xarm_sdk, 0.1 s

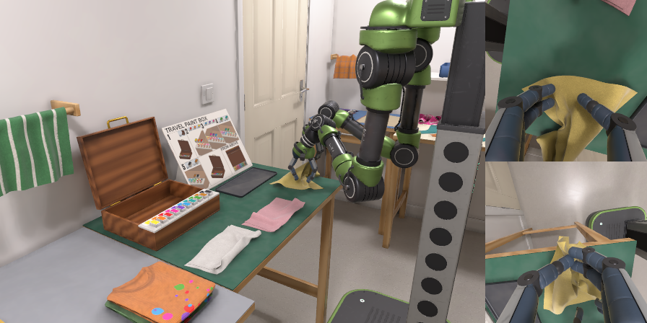R 450 -184 75, 0 0 -100, -100 5 0, 0, tips 0 3 141, 12 12 145, -12 13 145. L 415 -22 46, 0 0 -100, 96 27 0, 33, tips 0 26 146, 12 -25 147, -12 -24 147. Base. Camera -170 1306 640, 52 -78 -34, -84 -55 -2
right.set_servo_cartesian([450.3, -183.8, 74.6, -180.0, -0.2, -92.7])
right.set_gripper_position(0)
right.move_thumb(0.0, 2.7, 141.4)
right.move_index(11.5, 12.1, 144.6)
right.move_middle(-11.5, 12.9, 145.1)
left.set_servo_cartesian([414.7, -21.8, 45.5, -179.9, 0.0, 105.4])
left.set_gripper_position(221)
left.move_thumb(0.0, 25.6, 145.8)
left.move_index(11.5, -24.5, 147.0)
left.move_middle(-11.5, -24.2, 146.7)
base.move(0.0, 0.0, 0.0)

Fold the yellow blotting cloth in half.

right.set_servo_cartesian([450.1, -183.7, 74.5, -180.0, -0.2, -92.7])
right.move_thumb(0.0, 22.4, 128.5)
right.move_index(11.5, -5.6, 137.0)
right.move_middle(-11.5, -6.4, 136.8)
left.set_servo_cartesian([420.3, -20.2, 46.6, -180.0, 0.0, 105.3])
left.set_gripper_position(229)
left.move_thumb(0.0, 26.0, 145.9)
left.move_index(11.5, -25.3, 147.1)
left.move_middle(-11.5, -24.8, 146.7)
base.move(0.1, 0.1, 0.0)
